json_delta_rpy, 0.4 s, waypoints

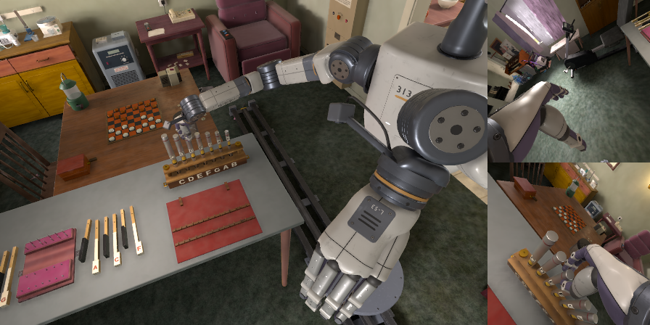R 398 -705 1036, 0 0 -100, -3 -100 0, 16, tips 15 31 124, 24 61 125, 7 62 125, -10 42 59, -21 41 53. L 572 88 1416, 0 0 -100, -100 0 0, 96, tips 15 12 123, 21 -106 124, 4 -106 125, -13 -107 122, -28 -104 102. Base. Camera 748 147 1816, -40 -55 -74, -74 67 -10

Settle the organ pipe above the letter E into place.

{"right": {"position": {"x": -1.1, "y": -1.1, "z": -0.1}, "grip": 0.02, "thumb": {"thumb_x": 0.0, "thumb_y": 3.0, "thumb_z": -0.5}, "index": {"index_x": -1.0, "index_y": -1.2, "index_z": -0.4}, "middle": {"middle_x": -0.1, "middle_y": -2.4, "middle_z": -0.7}, "ring": {"ring_x": -0.1, "ring_y": 0.1, "ring_z": 0.6}, "little": {"little_x": -0.1, "little_y": 0.0, "little_z": 1.2}}, "left": {"position": {"x": -0.1, "y": 0.1, "z": 0.0}}}
